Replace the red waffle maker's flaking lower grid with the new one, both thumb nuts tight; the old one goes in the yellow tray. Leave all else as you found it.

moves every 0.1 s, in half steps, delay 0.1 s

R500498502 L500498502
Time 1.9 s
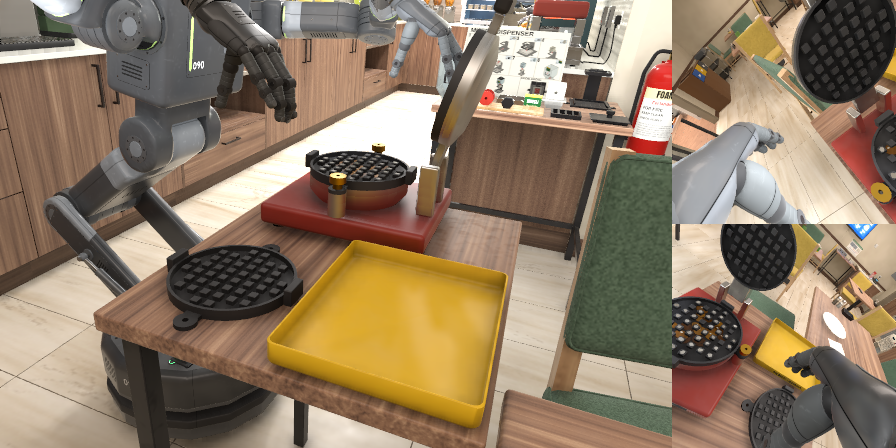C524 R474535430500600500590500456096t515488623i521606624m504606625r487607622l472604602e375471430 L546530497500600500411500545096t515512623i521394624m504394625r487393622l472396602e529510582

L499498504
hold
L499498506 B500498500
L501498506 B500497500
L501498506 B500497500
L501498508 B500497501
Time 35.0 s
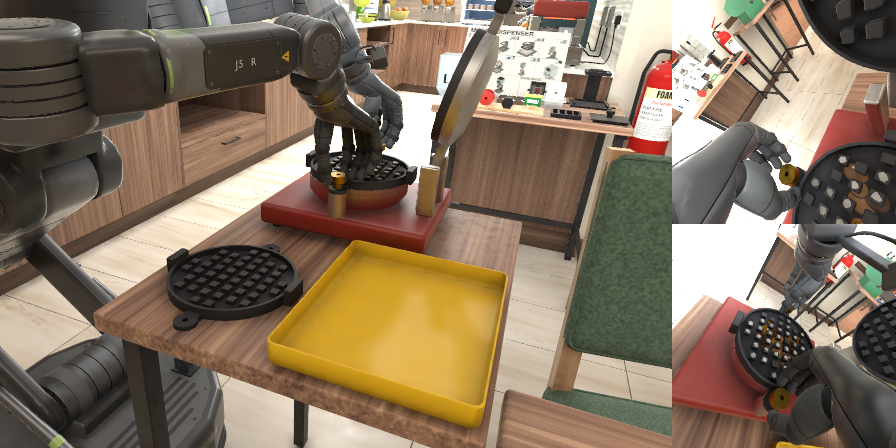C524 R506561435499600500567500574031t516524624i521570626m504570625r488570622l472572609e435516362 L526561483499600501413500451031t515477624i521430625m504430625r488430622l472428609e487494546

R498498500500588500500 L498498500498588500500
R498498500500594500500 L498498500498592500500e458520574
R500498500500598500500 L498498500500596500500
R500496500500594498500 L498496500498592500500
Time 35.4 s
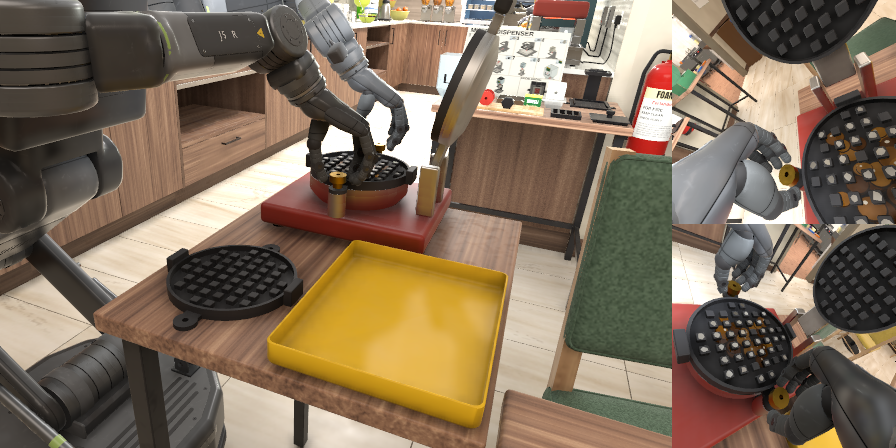C524 R506561435499600501598500519031t516524624i521570626m504570625r488570622l472572609e437511364 L526561483500600501401500513031t515477624i521430625m504430625r488430622l472428609e479498561

R498500500498586500500 L498500500498584500500
R498498498498582502500 L500498500498580500500
R496498499500578502500 L498498500500576500500
R496498499500576502500e530502566 L498496498498574500500
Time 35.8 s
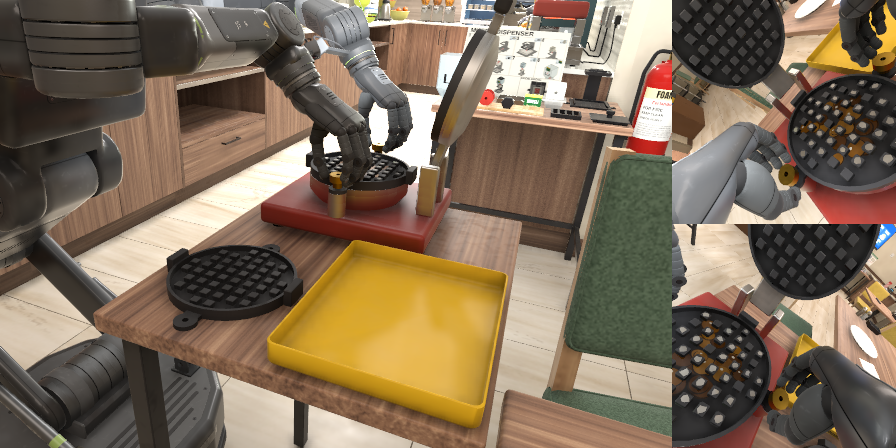C524 R506561435501600500590499456031t516524624i521570626m504570625r488570622l472572609e444510376 L526561483500600501428499569031t515477624i521430625m504430625r488430622l472428609e474501570

R496498499500576502500t499503500i500495500m500496500r500496500l500496500 L498496498498574500500t500496500i500503500m500503500r500504500l500504500
R496498499498580502500t499504500i500494499m500495500r500495500l500495500e524488575 L500496500500580500500t500495500i500504500m500504500r500505500l500505500e521536483
R496498501498582502500i500494499m500495500r500495500l500495500e520486578 L498494498500584500500t500495500i500504500m500504500r500505500l500505500
R498498500498576500500t500503500i500495500m500495500r500495500l500495500e515490571 L496498499500576500500t499500500i500504500m500504500r500505500l500505500
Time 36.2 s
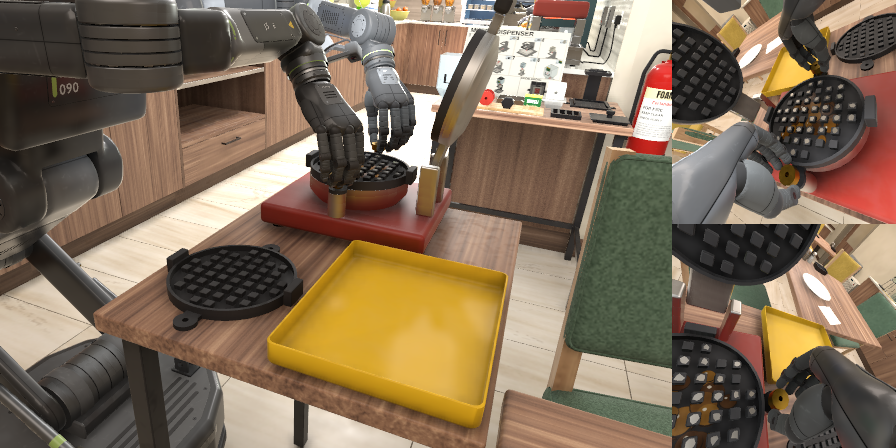C524 R506561435501600500552500415025t515526624i521566625m504566625r488567622l472569609e449510390 L526560483501600500475500597026t515474624i521433625m504433625r488433622l472431609e475506568

R496498499500562500500t501505499i500497499m500499499r500495500l500495500e511492558 L498496498498562500500i500502500m500504500
Rt502516495i499492497m501498498 L496498497t500489497i500505498m500501499r500503500l501503500
R496498499500488500500t502520493i499490496m501497498 L496498499500490500500t502477492i499511496m501503498
R496496497500454500500t502518494 L496498499502454498500t503472490i499512496m501504498
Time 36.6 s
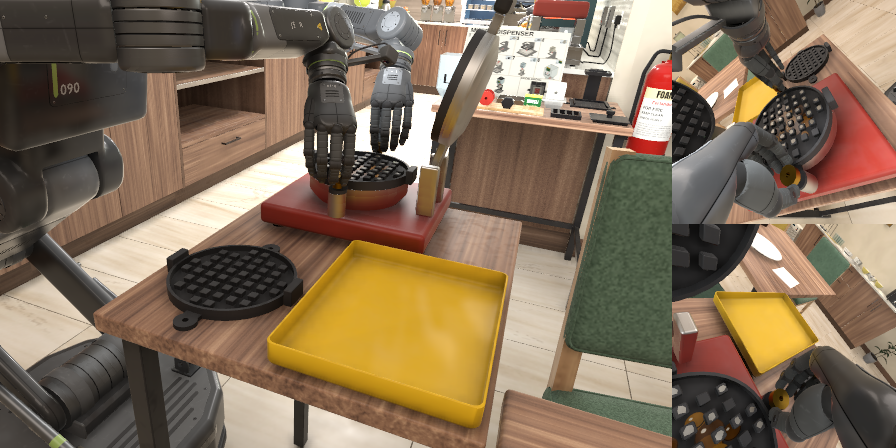C524 R506561435501600500512500401020t515529624i521564625m504564624r488561622l472563609e451508401 L526561483500600499518501598022t515473624i521435625m504437625r488438622l472436609e480508562

R496496497500430500500t502519494i499487497m500495499 L496496497502432498500t503475491i499513496
R497496495500418500500t502523492i499485495m500494498 L496496497500420500500i499514496m500505498r500501500e470482534
R499496496500418500500t502525491i499484495 L498496498498418500500t504473490i499516495m500506498
R498496498502422500500t501527490i500481494m500492498r500499500 L498496498500422500500m500507498
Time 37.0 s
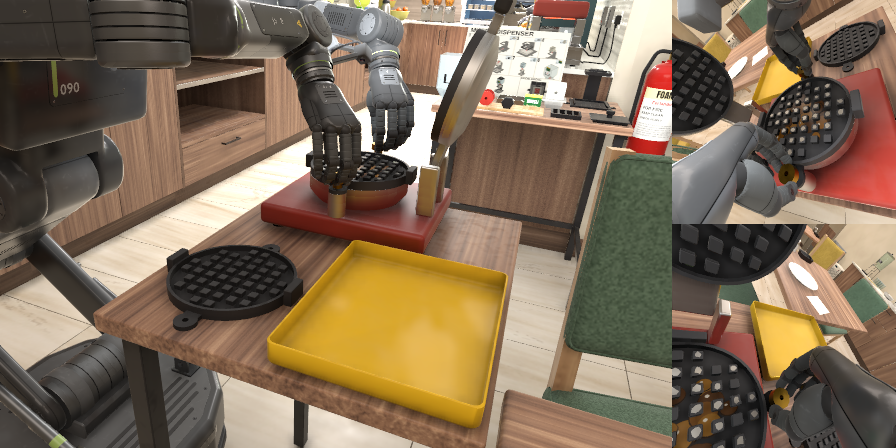C524 R506561436500600500554499416018t516530623i521565625m504563624r488561622l472562609e449506390 L526561484500600500474500597019t514469623i521435625m504437624r488439622l473437609e475506568

R498496498502422500500r500497500l500497500 L498496498500424500500t505472489i499517494m500508497r500501500l500502500
R499496496502420498500 L499498496502422498500e505486493
R498498498502418498500e468502434 L498496498502418498500
R498498498500416498500t500525491i498483494m501493497 L500496498500416498500
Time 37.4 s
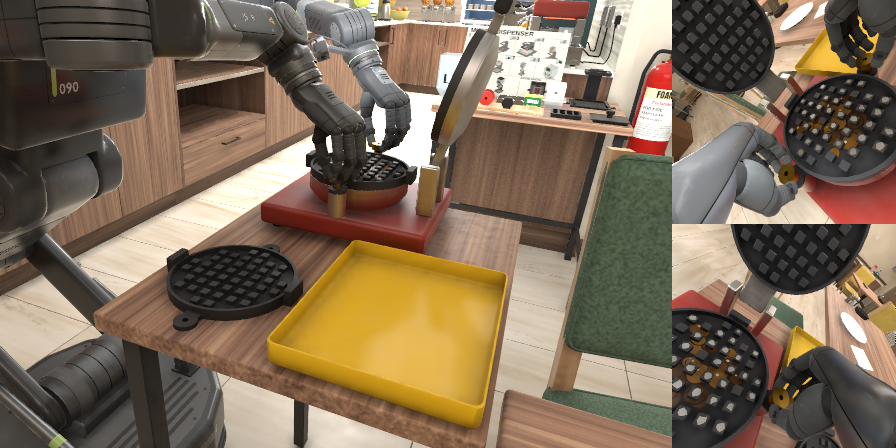C524 R506561435500600500591500458017t516531624i522564626m503562625r488559622l472560609e444506376 L526561483500600500426500568018t514469624i520435625m504437624r488440622l473438609e474504570

R498498498500410500500t500523492i498484495 L500496498500410498500e534480453
R498498498502404500500t500521493i498486495m501494497 L500496498500404500500
R498498498502406500500t500519493 L500496498502406500500e547476424
R498498498502412498500t500518494m501494498e485520477 L500496498502412500500
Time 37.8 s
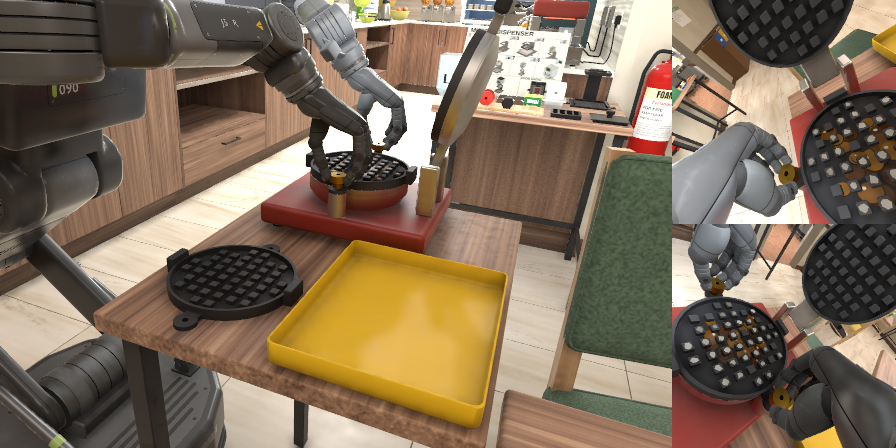C524 R506561435499600500598501522018t515531624i522564626m504563625r488558622l472559609e437507364 L526561483500600499400500509018t514469624i520435625m503437624r488440622l473439609e480500561

R498496498502416498500t500519494 L500496500502416498500
R498496500502418498500t501523492i499484495m500493498 L500496500502416498500
R498498500502418500500m500492497 L500496500502418500500
R500496500502420500500t501517495i499488497m500494498e523554534 L498496500502420502500t503479493i500512496m501505498e525498431
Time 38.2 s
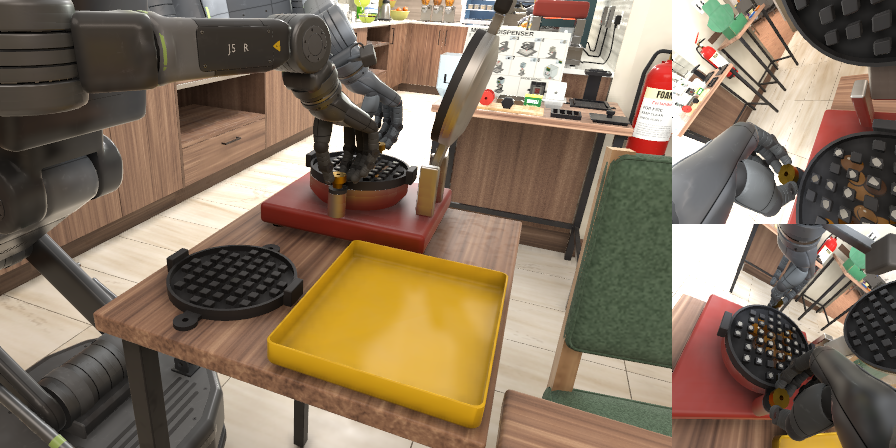C524 R506561435500600500567500574018t515530624i521564625m504563625r488558622l472559609e435513361 L526561483500600499414500449018t514469624i520435625m503437624r488440622l473439609e488497546

R498496500502432498500t500505499i500497499m501498499 L498496500502434502500t501494498i500504499m500502499e516486442
R498498500500452498500t500499500i500501500m501501500r500501500l500501500 L498496500502454500500t500501500i500499500m500499500r500499500l500499500e510484453
R498498500500492500500t500499500i500502500m501502500r500502500l500502500 L498496502502492500500t500502500m500499500r500498500l500498500
R496498499500532500500t500499500i500502500m500502500r500503500l500503500 L498496500502532500500t501501500i500498500m500498500r500497500l500497500
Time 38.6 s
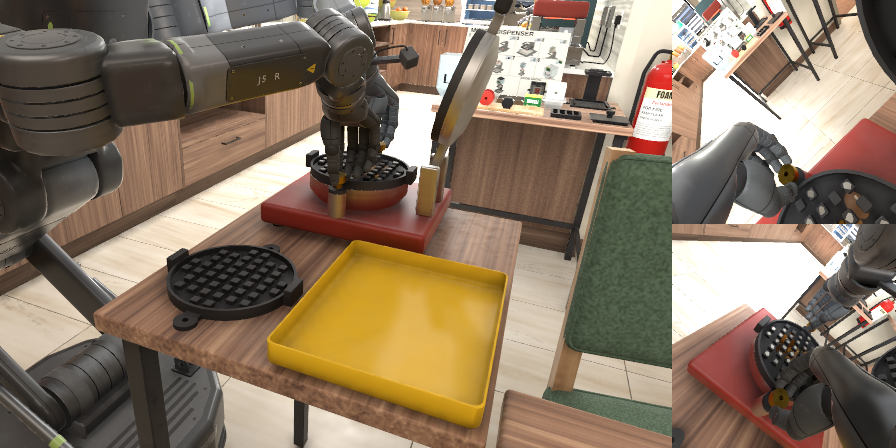C524 R506561435500600501525499597021t515529624i522565626m504564625r488558622l472560609e439520368 L526561483500600500446500416021t513471624i521434625m503436624r488440622l473439609e491495535

R496498499498564500500t500499500i500503500m500503500r500503500l500503500 L496496499502562500500t501502500i500498500m500498500r500497500l500497500
R498498500500578500500t500496500i500504500m500505500r500507500l500507500 L496498499500576500500t500503500i500496500m500496500r500496500l500496500
R498496500500584500500t500496500r500510500l500510500 L498498502500582500500t500503500i500498500
R498498500500584500500i499501500e493476491 L498498502500584500500t500503500i499500500r500495500l500495500
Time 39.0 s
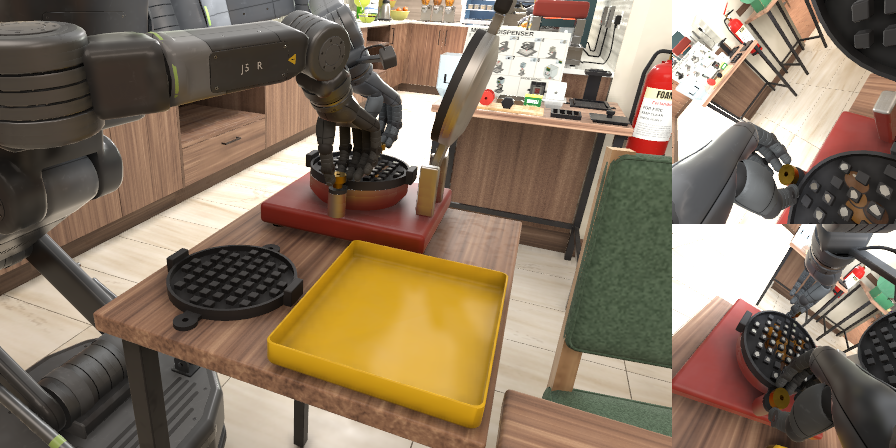C524 R506561435499600500553500585025t515527624i522568626m504567625r488561622l472563609e436517362 L526560483500600501424500435025t514473624i521432625m503434624r488437622l473435609e488495543

R498498500500586498500r500504500 L498498500500586500500t501502500i500501500r500495500l500494500
R498498500500590500500 L498498500500590500500i501500500
R498496500500596500500 L498496500498594500500m500499500e455520576
R500496502500596500500 L498496500498594500500m501499500
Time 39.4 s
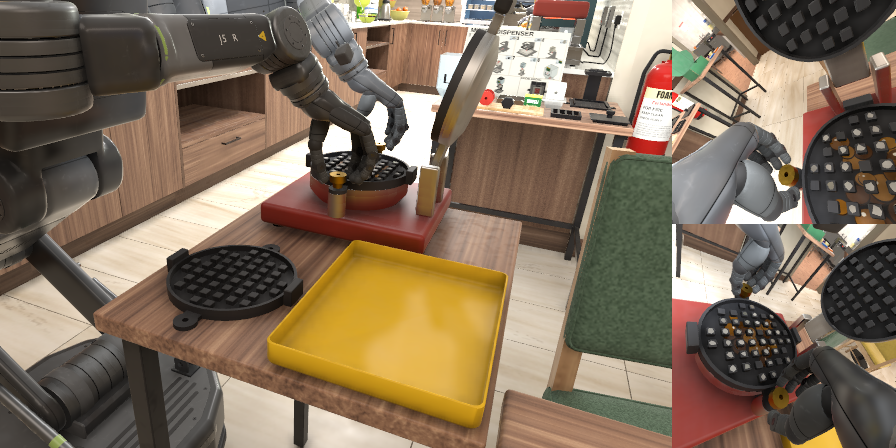C524 R506561435500600500595500531031t515524624i521570626m505570625r488570622l472572609e436512363 L526561483500600501400500500030t515476624i521431625m503431624r488430622l473428609e481498559

R498498500500590500500 L498496500498588500500m501499501
R498500498500586500500 L498498500500584500500
R498498498498582500500 L498498500500582502500
R498498500498578502500e531496570 L498498500498578502500e495506505
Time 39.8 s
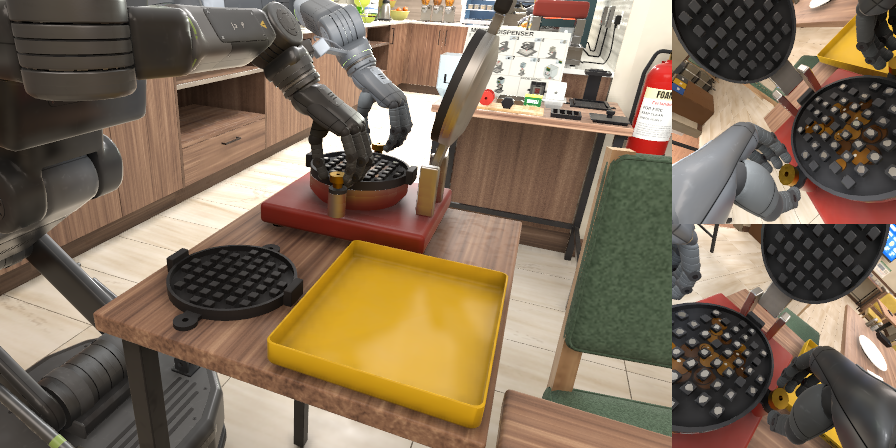C524 R506561435501600501594500465031t515524624i521570626m505570625r488570622l472572609e443511373 L526561483500600501421499562031t515477624i521431625m504430625r488430622l473428609e474502569

R496498501500578502500t500501500i500498500m499499500r500499500l500499500 L500496500498576500500m500501500r500501500
R496498499500580502500t500505500i500493500m499495500r500495500l500495500e526498575 L500496498498578500500t500496501i500504501m500505500r500505500l500505500
R496500499500582502500m500495500e522490577 L498498498500582500500i500504500r500505500e524528478
R496498499500582502500t500505500i500494500m500495500r500494500l500495500 L498496498498584500500t500495500i500505500m500505500r500505500l500505500
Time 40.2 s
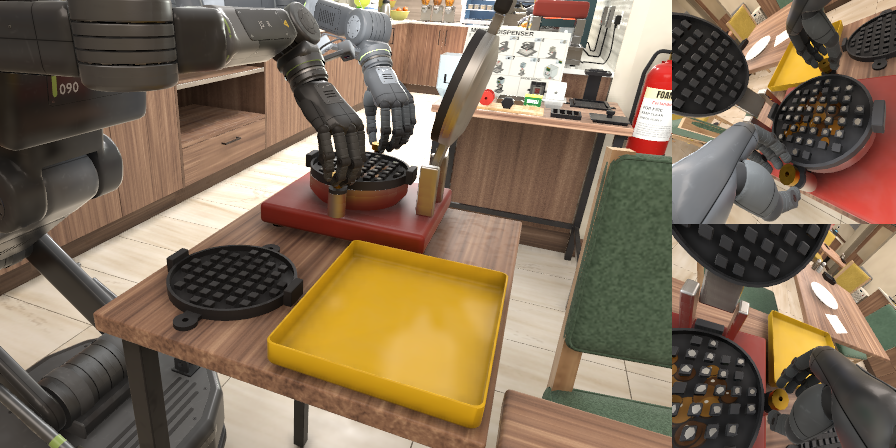C524 R506560435501600500560500420028t515525624i521567626m504568625r488569622l472571609e449510387 L526561483500600501467499594029t515476624i521431625m504432625r488432622l473429609e475504569

R496498499498570500500t501503499i500496499m500499499r500494500l500494500e513490567 L496498499498572500500t500494500i500505500m500505500r500504500l500505500
R496500499498552500500t502515496i500490497m500497499r500494500l501494500 L496496497500552500500t501490497i499506499m500502499r500505500l500506500
R496496499500514500500t503522493i499487495m500496498e503488519 L496496497500514498500t502479493i499511496m500504498l500504500
R496498499502474500500t502514496i499491497m500498499 L496498497500476500500t502471488i499515494m500506497
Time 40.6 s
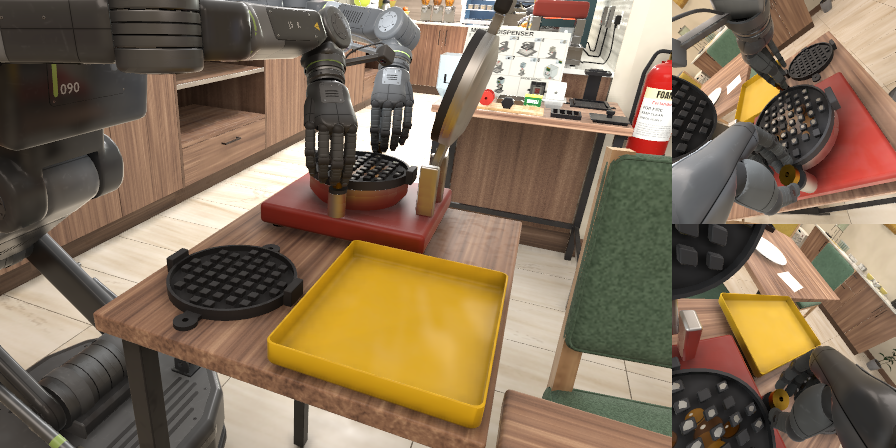C524 R506561435501600499513499401021t514528624i521564626m504564625r488561622l472563609e451509400 L526560483500600500517500599021t515472625i521435626m504437626r488438622l472436609e480508562

R496496497500444500500t503514496i499489496m500498499 L496496497500444500500e477484529
R496496497500426500500t502517495i499487496m501497499 L498496498500426498500t503472489i499516495e473470530
R496496497500420500500t501518494i499486495e482494434 L498494498500420498500
R498496498500422500500t501520493i499485495m500496499 L498496498500422500500i499516494m500507497
